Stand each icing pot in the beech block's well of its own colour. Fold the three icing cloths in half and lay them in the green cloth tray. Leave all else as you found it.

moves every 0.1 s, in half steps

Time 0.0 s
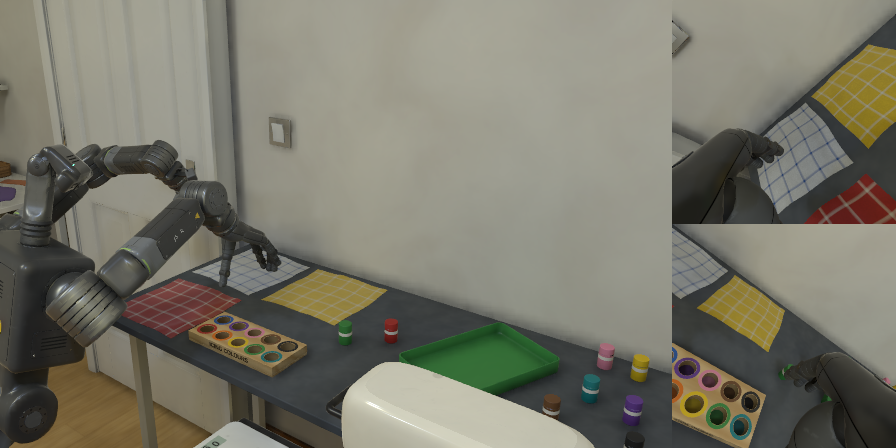C520 R451648572500600500568500574096t515488623i521606624m504606625r487607622l472604602e397626491 L412653662500600500432500426096t515512623i521394624m504394625r487393622l472396602e333622690

R497498499 L497498499
hold
Ri501500500r500489501l500498501 L496498501
R496496501i502500500m501500500r500458494l502476507
Rm502500500r502437467l506446496
Rm502500500r503449447l507439468
Ri501500500r502476456l505461455
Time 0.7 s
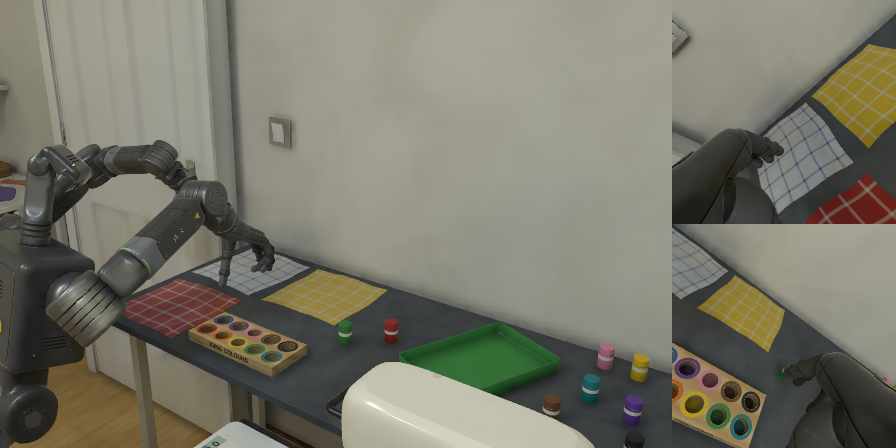C520 R451648572500600500568500574096t515488623i523606624m506606625r489543591l477550598e397626491 L412653662500600500432500426096t515512623i521394624m504394625r487393622l472396602e333622690

Rr501496479l501489465
Rl500501483
Rt500501500m500499500r500500498
R503500503r500501496l501500497 L492496503
R511502507500498500500i500498501 L485496505
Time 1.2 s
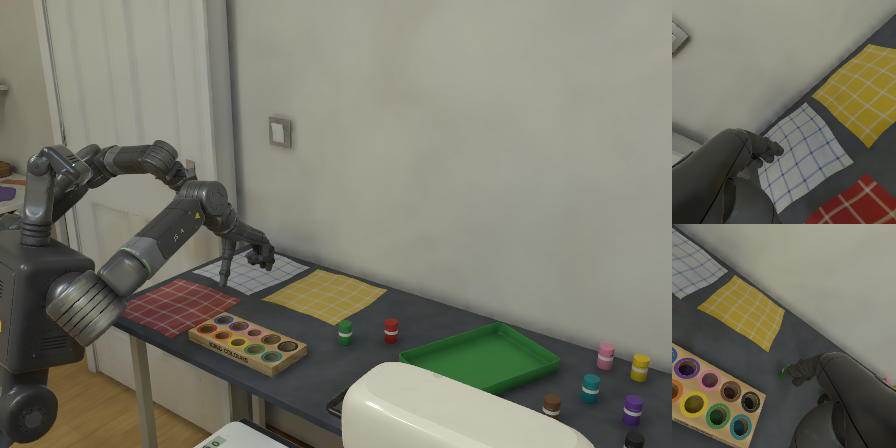C520 R451648572500600500568500574096t515489623i524605624m506606625r490540569l479539560e398626491 L411653662500600500432500426096t515512623i521394624m504394625r487393622l472396602e332622691

R522506514500494500500t500501501m500498500r500500498 L474496511
R533510520500492500500t500503501i500497501m500499500r500500499 L464496517500502500500
R545516527500490500500t500505501i500499500 L451494524
R556520533499488498500t500510502i500497501m500498500r500500498l500500499 L438492528500504500500
R564520537499486498500t500503501i500498500m500497500r500500499 L431492533
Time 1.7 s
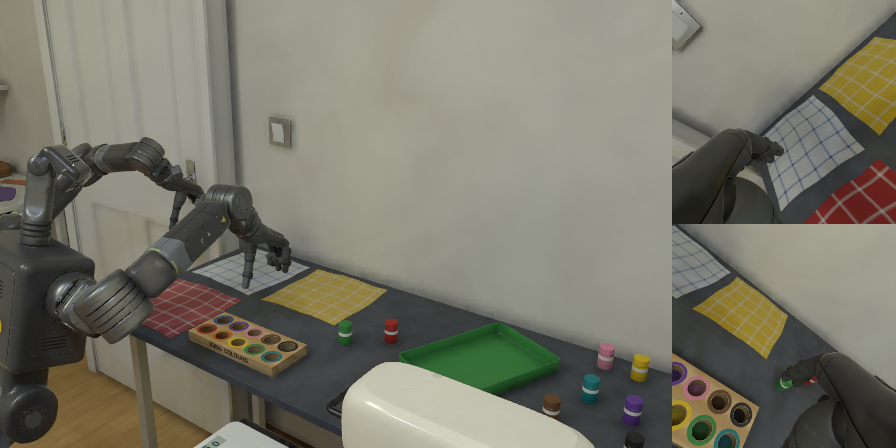C520 R462652578499600500561501579095t515494624i524602625m506604625r490540566l479539560e409628496 L401652667500600500431500427096t515512623i521394624m504394625r487393622l472396602e323623697

R566522538501486497500t500502500i500496500m500495500e560508538 L429492533500504500500e435504533
R569524539502486499500t500500499i500498500m500495500r500500501e557506542 L427492534e432504530
R568524538500486500500i500501499m500495500e554502547 L427490534500502500500e431508528
R571524539499484498500t500502499i500498498m500495500e551498550 L428492536500504500500e431512526
R571524539501484497500t500502500i500499498m500499500e546492554 L428492536
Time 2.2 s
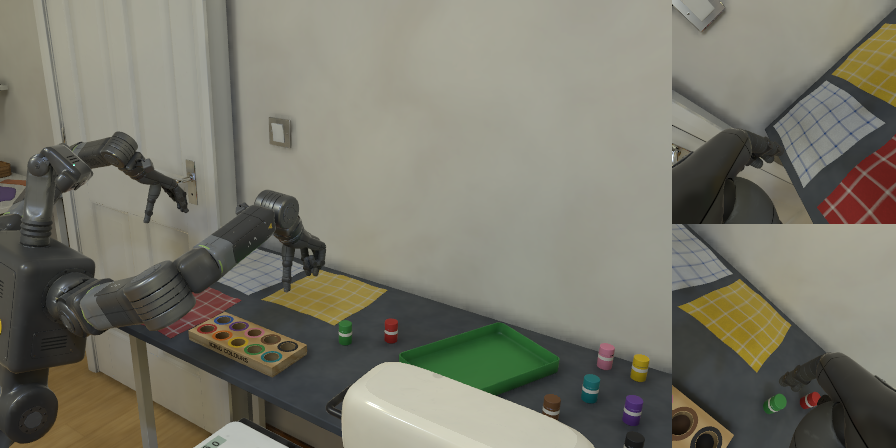C520 R481659588500600499550501587084t515497624i523595627m506597625r490540566l479539559e424628508 L382651676501600500429501430096t515512623i521394624m504394625r487393622l472396602e304625706

R569526539502486499500t500511501i500502499m500495500r500500499 L427492534
R566528538502486499500t500504500i501505499m500497500r500501500 L427492534499504503500
R559534535501488497500t500504500i501498499m500495500 L427492534
R550544529501490497500t500502499i500491499m500495500 L427492534500504500500
R538554523499490498500t500503500i500491500m500495500 L431492533
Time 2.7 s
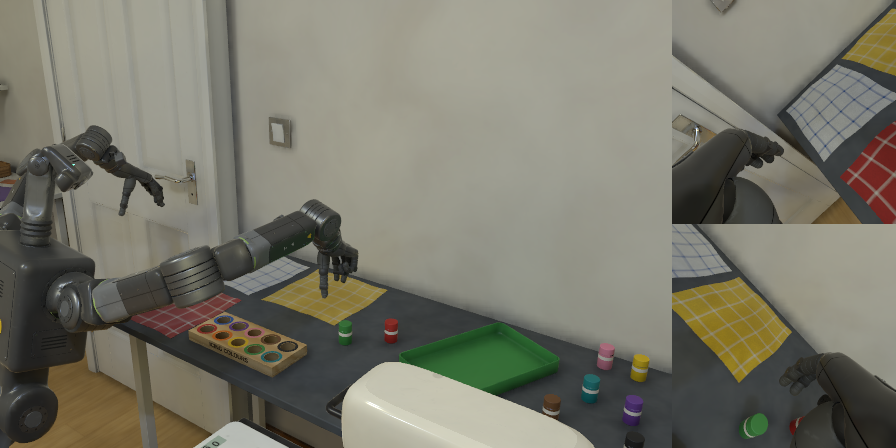C520 R499669598500600500539500592072t515504624i524592625m506591625r490541566l479539559e435627523 L363649686500600500427500432096t515512623i521394624m504394625r487393622l472396602e284631711

R527560518500492500500t500503500m500495500 L435492531500502500500
R520556514502494499500t500506500i500497500r500500499 L443494526
R514548510t500515499i500494500m500494499r500500497l500500498 L454494520500502500500
R509532507t500501500i500499500m500499500r500499500l500500501 L467496514
R504520505499498498500l500500501 L476496510500502500500
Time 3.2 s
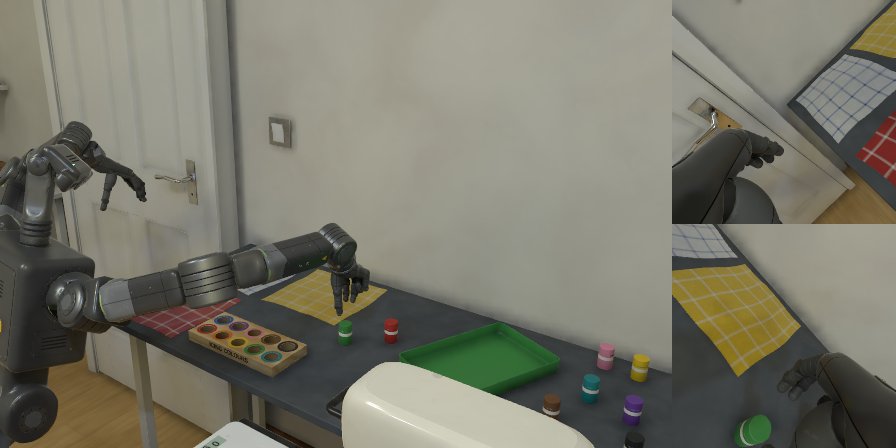C520 R505683602500600500534500594053t515515624i524584626m506584625r490540565l479539558e440632529 L350648692501600500426500433096t515512623i521394624m504394625r487393622l472396602e270636711

R499510503i500501500 L486498507
R498502501
L497498499
hold
hold
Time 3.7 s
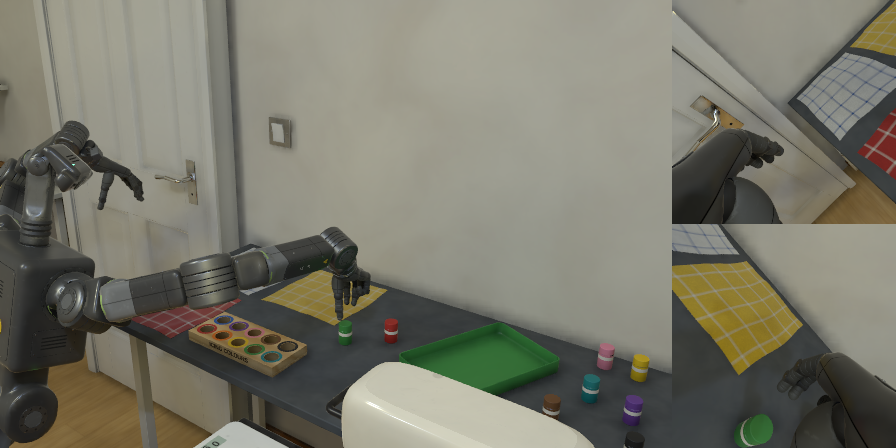C520 R505684602500600500533500594061t515509624i524585626m506585625r490540566l479539560e440632529 L349648693500600500425500434096t515512623i521394624m504394625r487393622l472396602e269637711

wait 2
R494494500 L496496499
R494492500
hold
L496498501
hold
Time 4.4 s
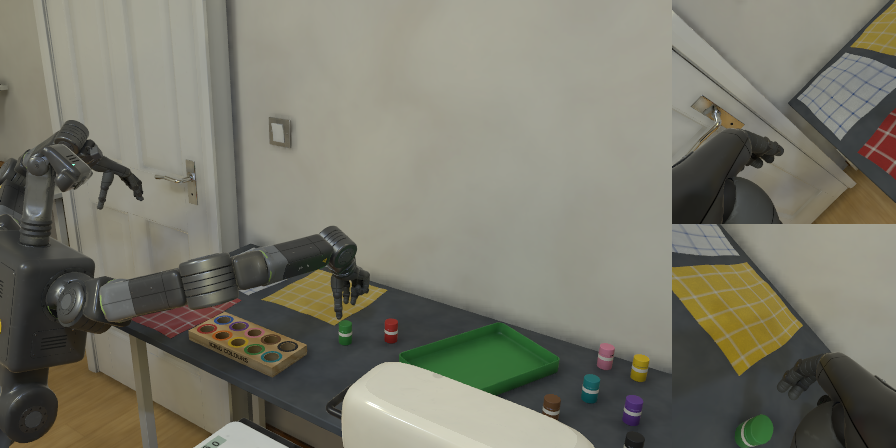C520 R505684602500600500534500594061t515509624i524585626m506585625r490540566l479539560e440632529 L348648693500600500425500433096t515512623i521394624m504394625r487393622l472396602e269637711

R497498499m500499500
R497504499
R497512499t500502500i500498500m500498500
R500526500t500505500
R500536500t500502500i500499500
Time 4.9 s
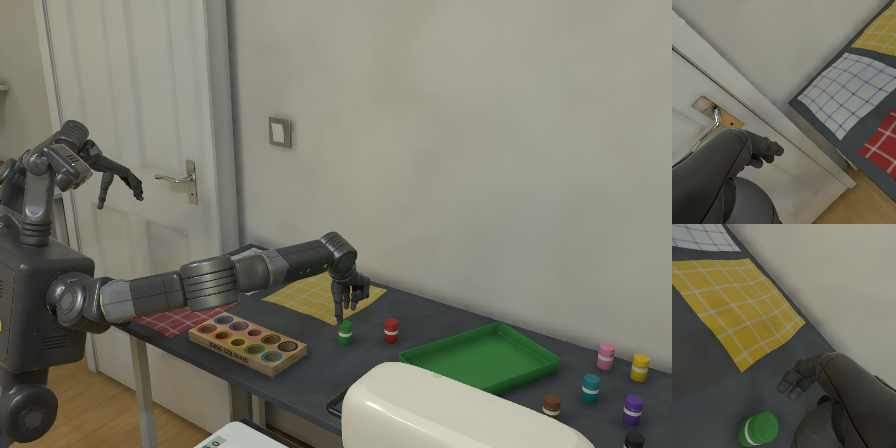C520 R505688602500600500534500594057t515511624i524583626m506584625r490540566l479539560e440633529 L348648693500600500425500433096t515512623i521394624m504394625r487393622l472396602e269637711

R500538500t500503500i500498500m500498500
R500536500t500511499i500494499m500494499r500501498l500500498
R497526499t500501500i500499500m501500500r500501500l501500500
R497516499t500508500i500496500m500496500r500500499l500500499
R497506499t500496500i500501500m500500501r500500501l500500501
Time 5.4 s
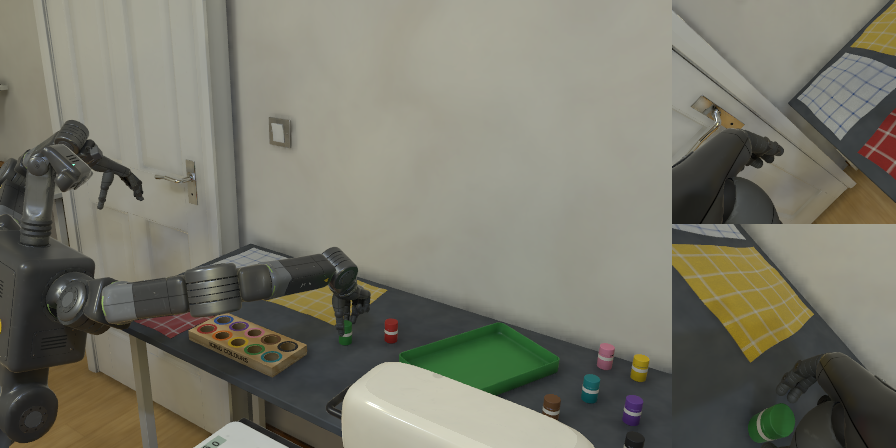C520 R505696602500600500534500594046t515518624i524579625m506580625r490540565l479539559e441637528 L348648693500600500425500433096t515512623i521394624m504394625r487393622l472396602e269637711

R498500501
Rt500495500i500501500m500501500
hold
Rt500502500i500498500m500497499
Rt500505500i500495500m500495500
hold
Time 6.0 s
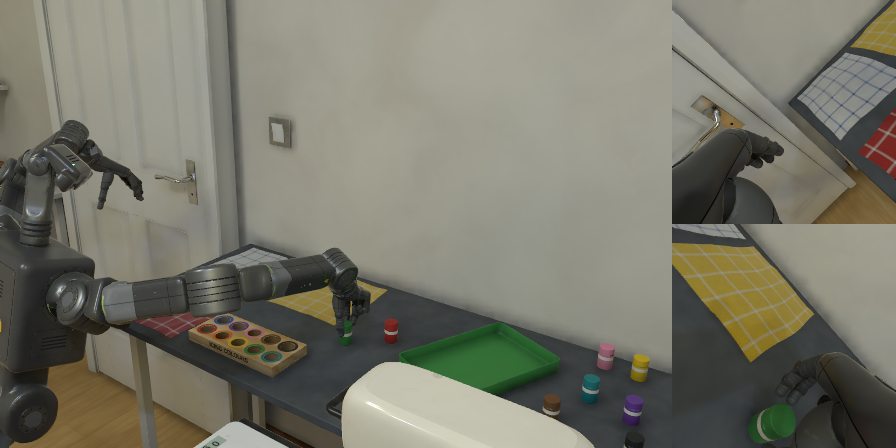C520 R505697602500600500534500594045t515517624i524577625m506576625r490540566l478539560e441637529 L348648693500600500425500433096t515512623i521394624m504394625r487393622l472396602e269637711

Rt500505500i500495500m500496500
Rt500504500i500495500m500495500
Rt500504500m500495500
Rt500504500i500496500m500495500
Rt500504500i500496500m500495500
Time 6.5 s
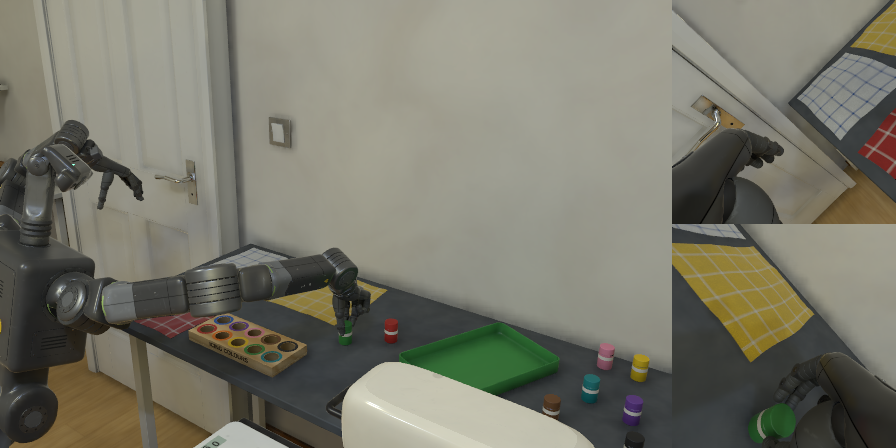C520 R505697602500600500534500594032t515523624i524571625m506569625r490540566l478539560e441637529 L348648693500600500425500433096t515512623i521394624m504394625r487393622l472396602e269637711

Rt500504500i500496500m500495500
Rt500504500i500496500m500495500
Rt500499500i500496500m501500500
Ri500495500m500501500
Rt500506499i500499500m500497499
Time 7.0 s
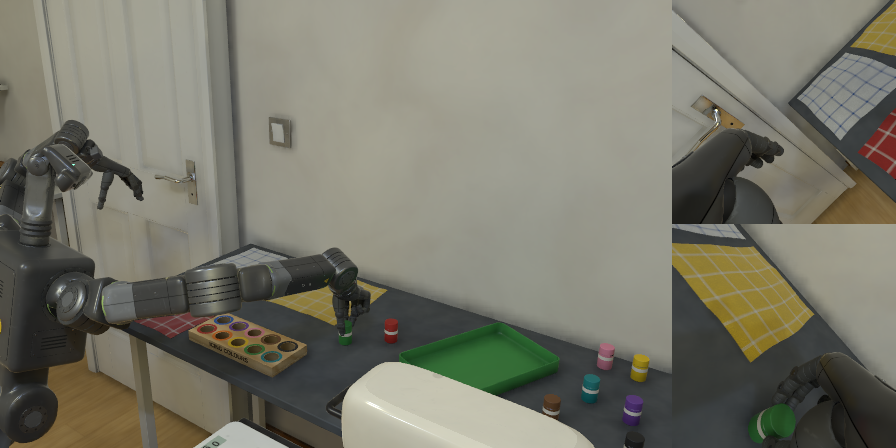C520 R505696602500600500534500594029t515522625i524565626m506567625r490540566l478539560e441637529 L348648693500600500425500433096t515512623i521394624m504394625r487393622l472396602e269637711

Rt501515497i499497499m500493498r500500497l501500498
Rt501513497i499498499m500494498
Rt501512497i499496498r500500497l501500497
Rt501512497i499495498m500494498r500500497l501500497
Ri499494498r500500497
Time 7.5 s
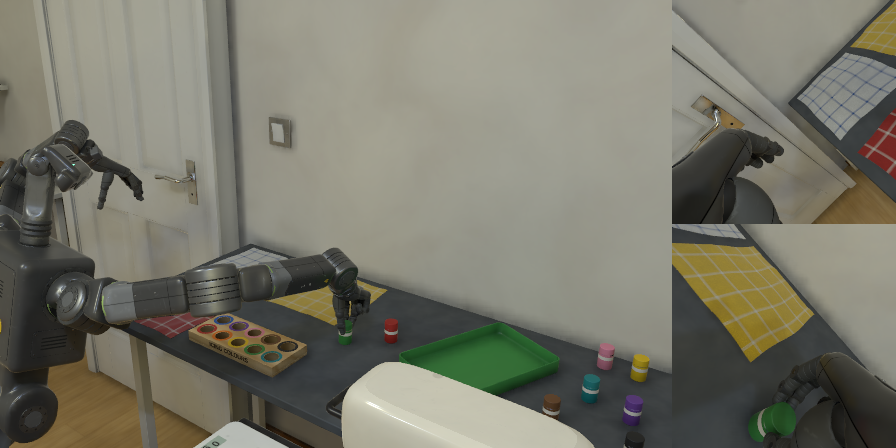C520 R505697602500600500534500594025t516526624i523567625m506566625r490540562l479539556e441637529 L348648693500600500425500433096t515512623i521394624m504394625r487393622l472396602e269637711

Rm500493498r500500497l500500498
Rt501513497r500500497l500500498
R497488499m499493497l500500498
R497478499r500501497l500501498
R496462501500498500500t501514497m499492497l500501498
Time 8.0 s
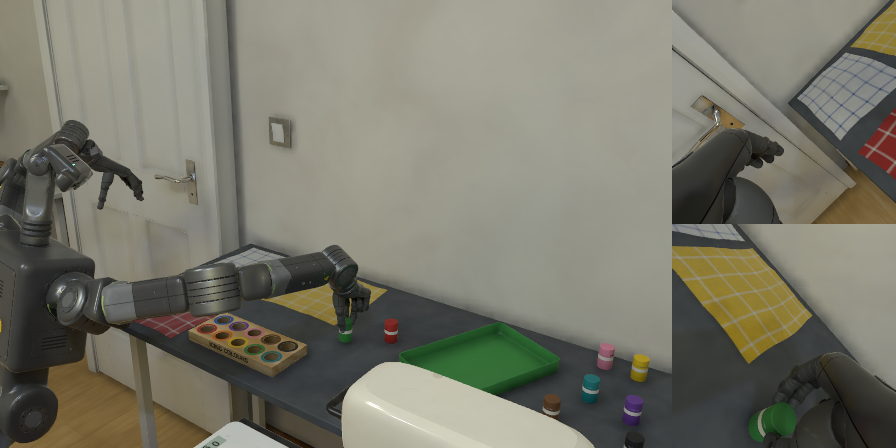C520 R505694602500600500533500594025t516526624i523567625m506566625r491541558l479540553e441636528 L348648693500600500425500433096t515512623i521394624m504394625r487393622l472396602e269637711

R496450501i499494499e496482506
R489444498500496500500r499501499l500501499e492478501
R478444493500492500500t500515496i499493498e488482491
R457456487500488500500r499501499l500501499
R440474479500484500500r500502499
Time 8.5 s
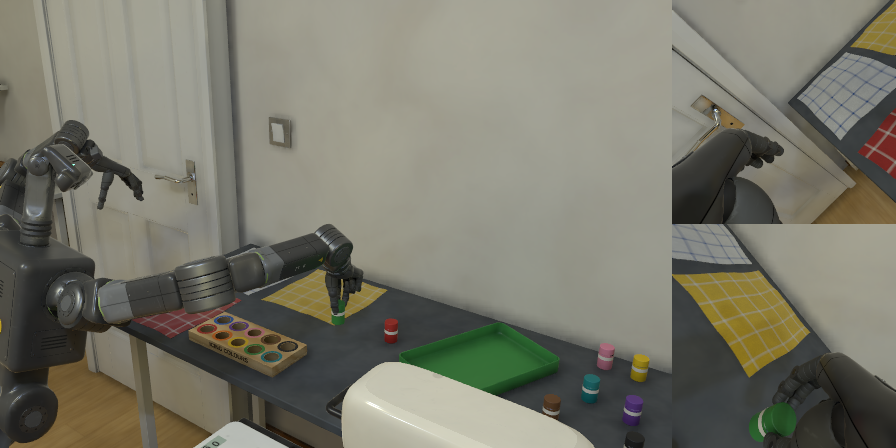C520 R499682600501600500526500596025t515526624i523566625m505566625r490542556l478541551e438633526 L348648693500600500425500433096t515512623i521394624m504394625r487393622l472396602e269637711

R428486475500480500500
R421490473501478502500t501516495m500491497
R417494474501478502500
R419496473498478501500
R419494473498478501500
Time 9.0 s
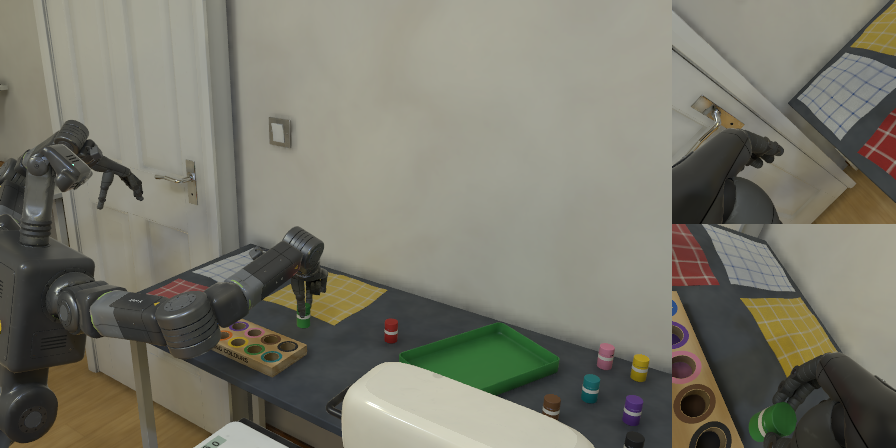C520 R478680593501600500507500600025t515526624i523566625m505566625r490543556l478542551e433645510 L348648693500600500425500433096t515512623i521394624m504394625r487393622l472396602e269637711

R417494474501478502500
R417496474501478502500
R419498475498478501500
R428508476498482501500
R439518477498488501500
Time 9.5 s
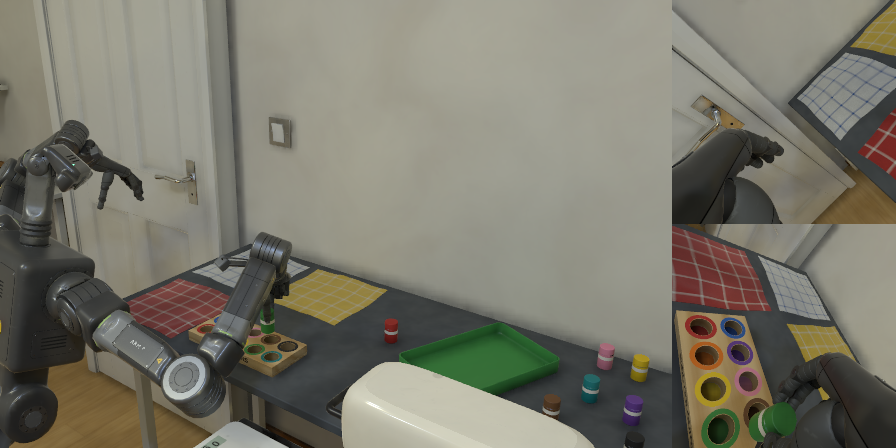C520 R460680587501600501489499599025t515526624i523566625m505566625r490543556l478542551e433677510 L348648693500600500425500433096t515512623i521394624m504394625r487393622l472396602e269637711

R455526482499494503500
R468528486
R478524491
R485516495
R493506498
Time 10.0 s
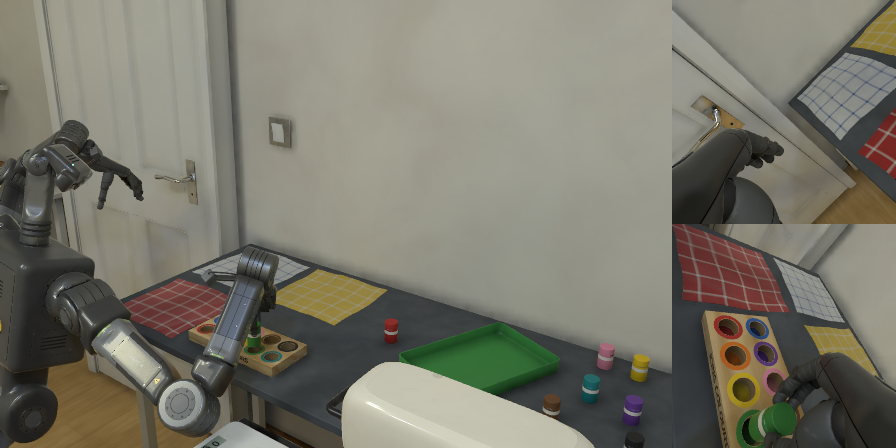C520 R452687584500600500487500599025t515526624i523566625m505566625r490543556l478542551e430690511 L348648693500600500425500433096t515512623i521394624m504394625r487393622l472396602e269637711

R496500499
hold
Rt500516496
hold
Re498484488
Re493468475 Le495494498
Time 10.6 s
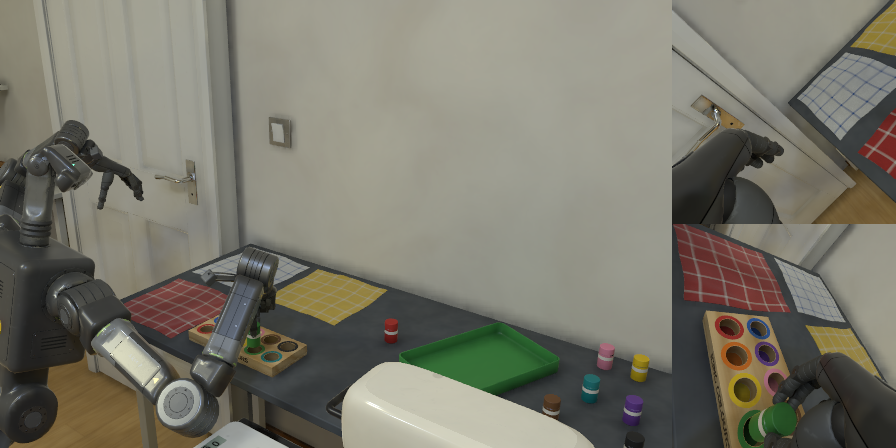C520 R452688584500600500487500599025t515526624i523566625m505566625r490543556l478542551e429689510 L348648693500600500425500433096t515512623i521394624m504394625r487393622l472396602e269637711

Re490462472
Re491464475
Re492468477
Re494470483
Re492474484
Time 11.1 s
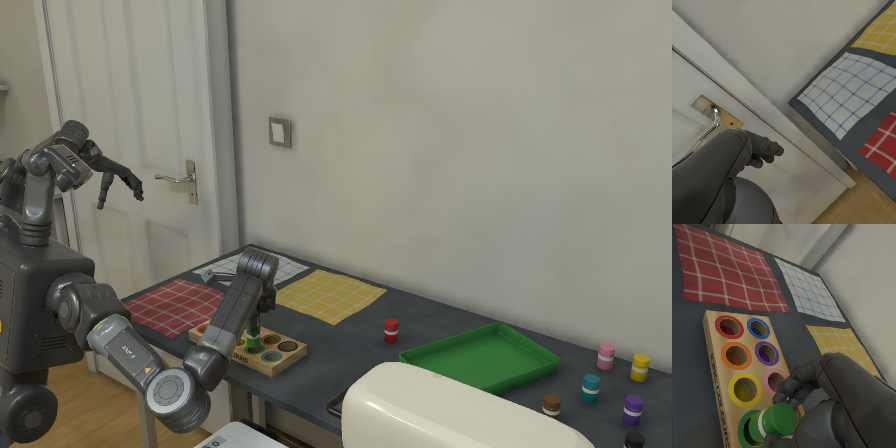C520 R452688584500600500487500599025t515526624i523566625m505566625r490543556l478542551e427680504 L348648693500600500425500433096t515512623i521394624m504394625r487393622l472396602e268636710

Re493474486
Re493476487
Re493476487
hold
hold
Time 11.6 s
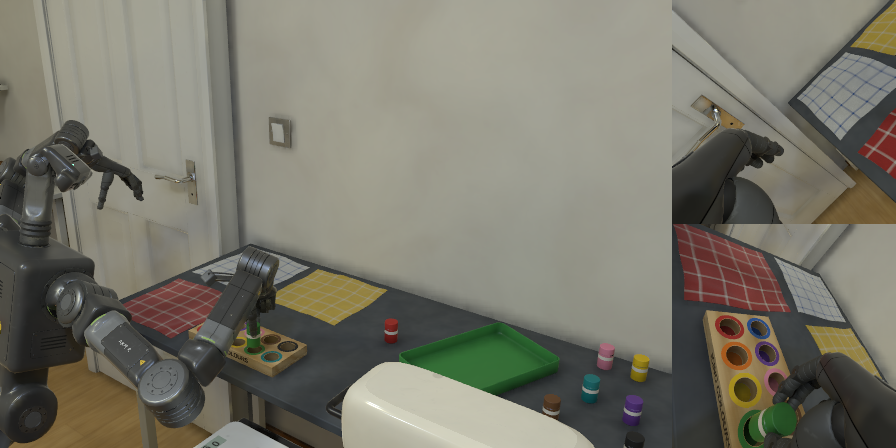C520 R452688584500600500487500599025t515526624i523566625m505566625r490543556l478542551e426674501 L348648693500600500425500433096t515512623i521394624m504394625r487393622l472396602e268636710

hold
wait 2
R497502499501498497500
R497506497501498496500
R497508497501500496500
R497508497
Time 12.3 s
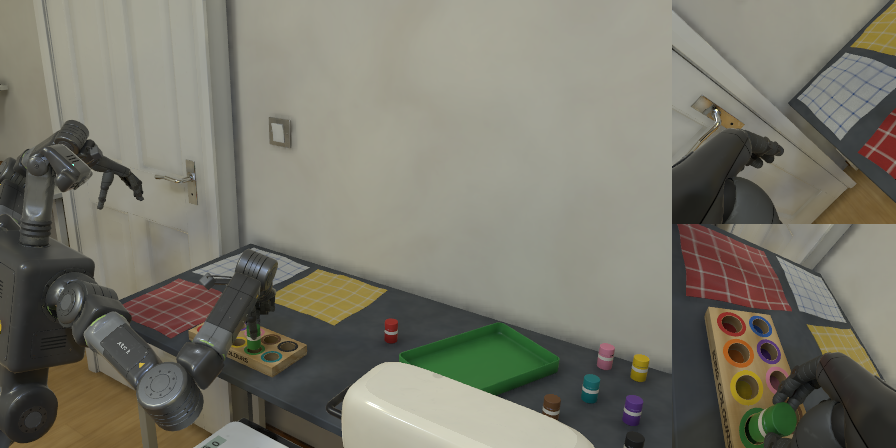C520 R452689584502600501486500599025t515526624i523566625m505566625r490543556l478542551e425676500 L348648693500600500425500433096t515512623i521394624m504394625r487393622l472396602e268636710

R497506499501500497500
R497506499
R497506499
R498508501
R498508501
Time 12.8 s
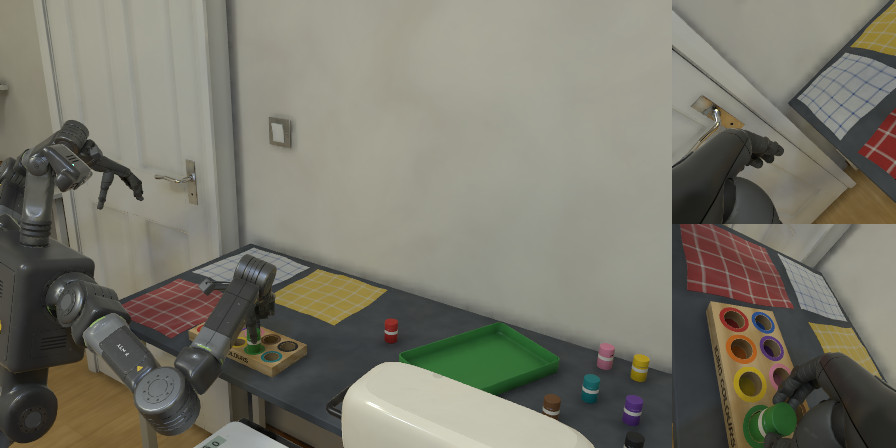C520 R452692584503600501486499599025t515526624i523566625m505566625r490543556l478542551e424678500 L348648693500600500425500433096t515512623i521394624m504394625r487393622l472396602e268636710

R498506501e496496495
R497506499
R496506499
R498506501
R498506501
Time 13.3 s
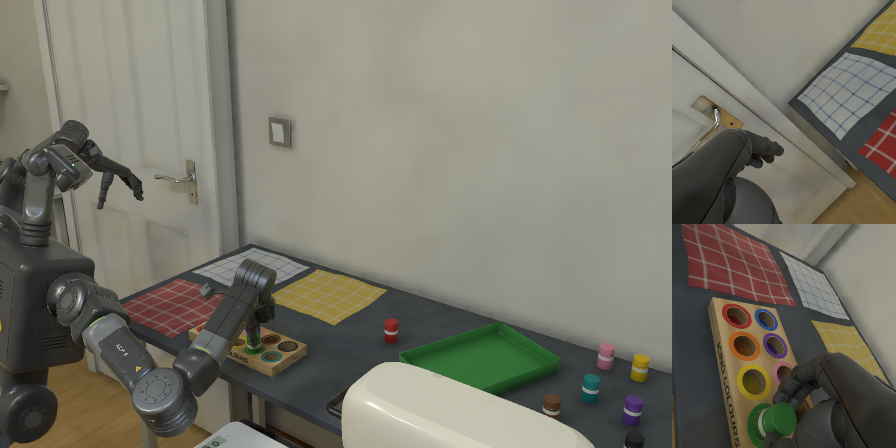C520 R452694584503600501486499599025t515526624i523566625m505566625r490543556l478542551e423678499 L348648693500600500425500433096t515512623i521394624m504394625r487393622l472396602e268636710

R497506499
R497508499
R497508499
R497496499
hold
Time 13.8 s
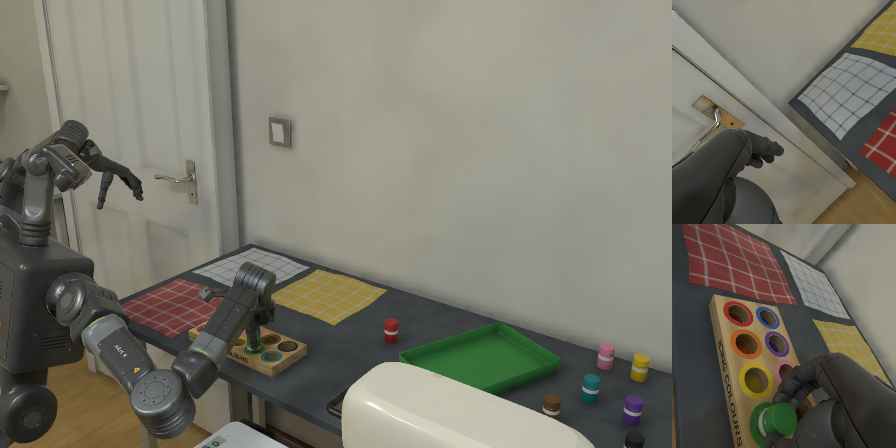C520 R452695584503600501486499599025t515526624i523566625m505566625r490543556l478542551e422678499 L348648693500600500425500433096t515512623i521394624m504394625r487393622l472396602e268636710

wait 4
R498498501t500511497i500495499m500493497
Rt500503500i500499500m500498500
Rt500499500i500501500m500501500
Rt500499500i500502500m500502500
Rt500499500i500502500m500502500
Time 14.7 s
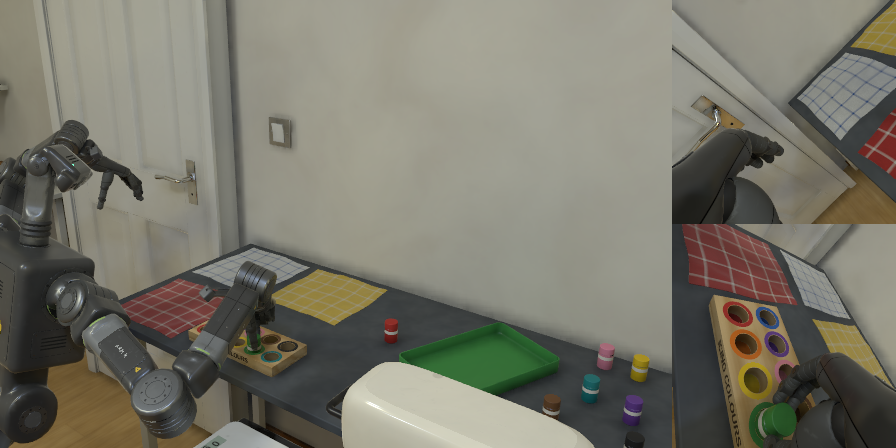C520 R452695584503600501486499599029t515524624i524568625m505567625r490543556l478542551e422678499 L348648693500600500425500433096t515512623i521394624m504394625r487393622l472396602e268636710

Rt500498500i500503500m500502500
Rt500494500i500506500m500507500r500499502l500499501
Rt500493500i500507500m500509500r500498504l500499504
Ri500506500r500497505l501498506
Rm501504500r500499506
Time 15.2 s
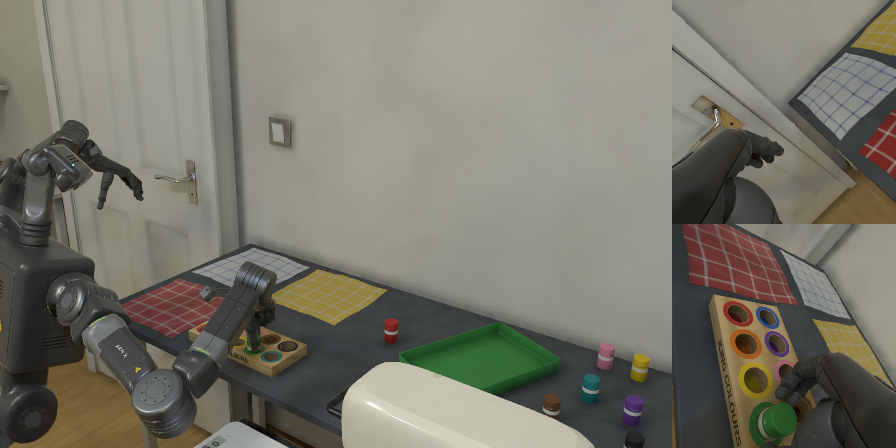C520 R452695584503600501486499599044t514517624i524576625m506577625r490541560l478540555e422678499 L348648693500600500425500433096t515512623i521394624m504394625r487393622l472396602e268636710

Rl500500502
Rr500501503l500500502
Rr500500502
Rr500500502l501499503
Rl500500502
Rr500499501l500500501
Rr500499501
R497494499i500501500
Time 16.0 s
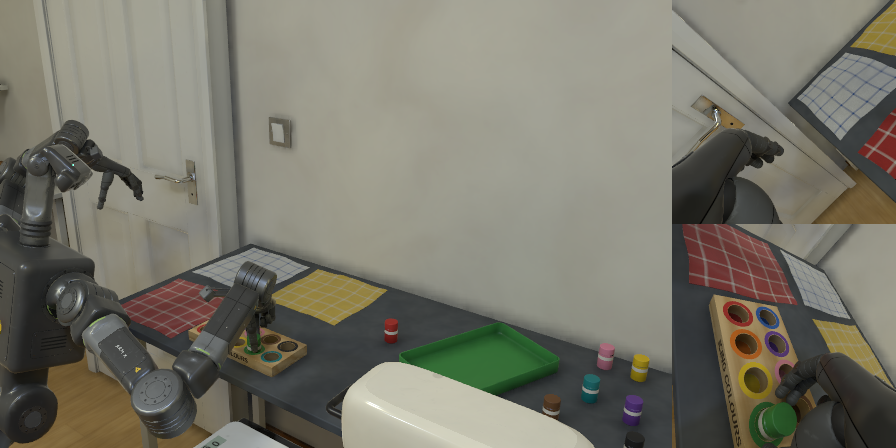C520 R452695584503600501486499599045t514516624i524577625m506577625r490540566l478539559e422678499 L348648693500600500425500433096t515512623i521394624m504394625r487393622l472396602e268636710

R497486499
R498474501t501499500i500502500m500501500
R498458501
R503448501500502500500t500498500i500502501m500502500
R517448505500508500500t500498500
